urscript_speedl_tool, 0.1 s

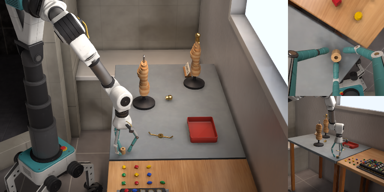R -96 1266 1501, 0 100 1, -100 0 -5, 39, tips 0 -26 199, 23 13 199, -23 13 199. Base. Camera 1285, 0 54 84, 100 0 0

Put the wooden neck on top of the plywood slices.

speedl(in_tool([0.000, 0.000, 0.000, 0.00, 0.00, 0.00]), a=5)
rq_move(206)
set_thumb([0.000, 0.054, 0.001])
set_index([-0.046, -0.021, -0.001])
set_middle([0.046, -0.026, -0.001])
set_base([0.000, 0.000, 0.00])
